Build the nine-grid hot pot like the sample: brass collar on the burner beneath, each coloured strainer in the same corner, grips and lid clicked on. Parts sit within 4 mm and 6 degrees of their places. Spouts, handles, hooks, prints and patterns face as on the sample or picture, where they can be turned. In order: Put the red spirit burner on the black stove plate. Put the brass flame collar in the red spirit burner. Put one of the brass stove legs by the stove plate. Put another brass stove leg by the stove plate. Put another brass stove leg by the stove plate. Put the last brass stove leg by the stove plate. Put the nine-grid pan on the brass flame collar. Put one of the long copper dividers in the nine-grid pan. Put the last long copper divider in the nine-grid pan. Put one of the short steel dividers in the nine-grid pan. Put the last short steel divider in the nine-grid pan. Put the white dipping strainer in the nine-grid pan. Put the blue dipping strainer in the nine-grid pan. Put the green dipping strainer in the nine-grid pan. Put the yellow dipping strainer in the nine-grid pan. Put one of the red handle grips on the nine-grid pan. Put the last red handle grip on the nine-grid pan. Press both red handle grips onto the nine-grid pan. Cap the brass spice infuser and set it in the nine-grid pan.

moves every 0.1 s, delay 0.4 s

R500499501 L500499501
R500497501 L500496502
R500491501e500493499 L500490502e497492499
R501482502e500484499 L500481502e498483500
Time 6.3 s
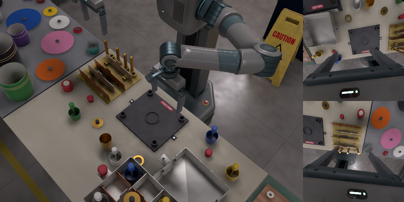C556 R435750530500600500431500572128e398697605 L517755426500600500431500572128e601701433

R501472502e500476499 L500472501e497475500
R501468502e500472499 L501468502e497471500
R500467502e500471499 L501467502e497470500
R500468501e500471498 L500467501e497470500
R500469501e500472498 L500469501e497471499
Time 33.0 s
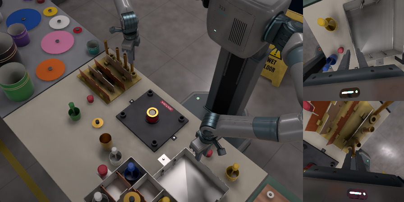C556 R476802522499600500526500596015e458714602 L556802384500600501421500439027e627695365

hold
hold
hold
hold
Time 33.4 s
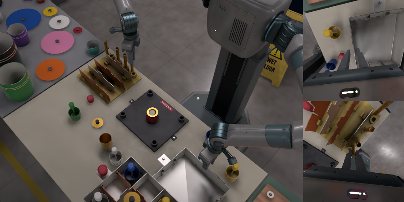C556 R476802522499600501526500596015e458713602 L562804378500600501426500432027e637699364

L500500501
hold
hold
L500499501
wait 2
R501493500
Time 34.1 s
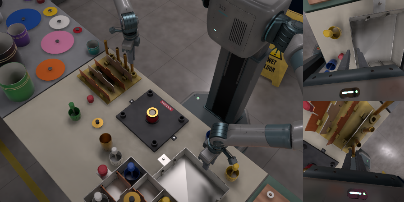C556 R476802522500600501526500596015e458713602 L562804378500600500427500432027e637699364

R501482499
R502464494
R505450486
R511448469
R515456453
R518469439e475483426
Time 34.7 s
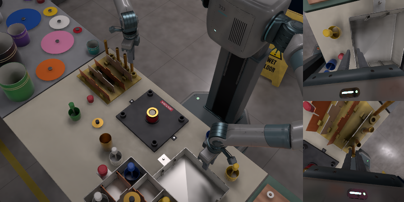C556 R476800522500600501526500596015e458713602 L561804378500600500426500432027e637699364

R520480431e477485414
R522488428e482487409
R522493427e488491409
R523495426e493493412
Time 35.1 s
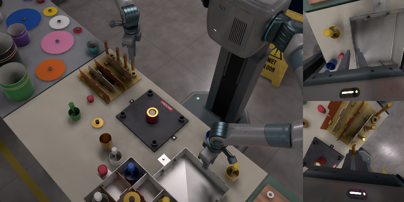C556 R478785512499600500526500596015e455709595 L562803378500600500427500432027e637699364

R522497426
R522499425
R522500425
R523502425
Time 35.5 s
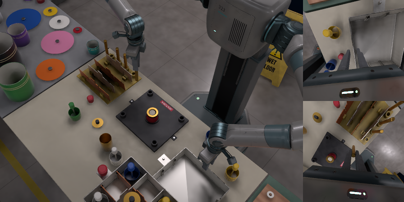C556 R484782490500600501526499596015e448704569 L561804377500600500427500432027e637700364

R523505426e517503423
R522507426499499500500
R521509427
R521512427
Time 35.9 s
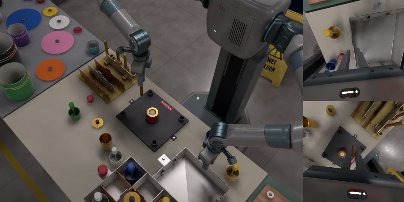C556 R491781467500600501526499596015e448703542 L561804378500600500427500432027e638700364

R521515428
R520518430
R519519434
R515518444
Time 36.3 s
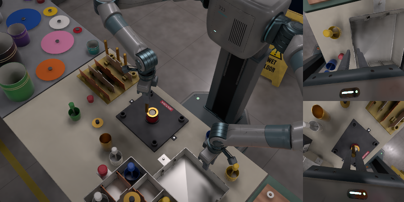C556 R497784444500600501526499597015e454704519 L562804377500600500427500432027e638700364

R512515457
R507509474
R503505487
hold
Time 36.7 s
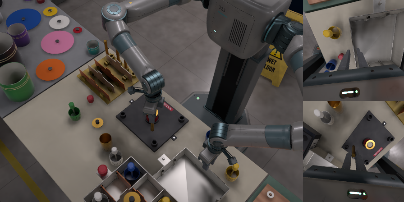C556 R504789422500600501525499597015e464709498 L562804377500600500427500432027e638700364

hold
hold
hold
hold
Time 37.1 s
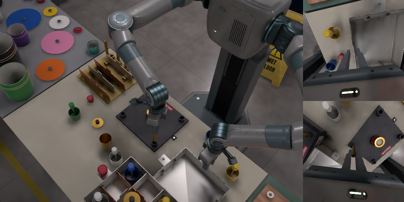C556 R506793413500600501525499597015e471712489 L562804377500600500427500432027e638700364

hold
hold
R499499503
R499499504
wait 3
